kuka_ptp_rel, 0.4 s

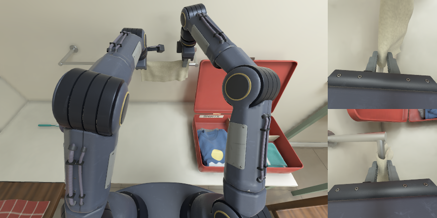R joints -21 47 0 40 -25 83 -71, 655 -101 453, 32 0 -95, -95 0 -32, 22. L joints -54 43 -58 71 14 44 93, 654 97 450, 64 0 -77, -77 0 -64, 22. Torso joints 591. Base. Head 0 50. Camera 51 0 820, 64 0 -77, 0 -100 0

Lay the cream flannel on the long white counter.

R: PTP_REL {A1 -0.19, A2 0.21, A3 0.02, A4 -1.06, A5 0.07, A6 1.03, A7 -0.10}
R: GRIP(17.5)
L: PTP_REL {A1 -0.62, A2 -0.35, A3 -0.34, A4 0.38, A5 -0.26, A6 -0.11, A7 0.16}
L: GRIP(18.9)
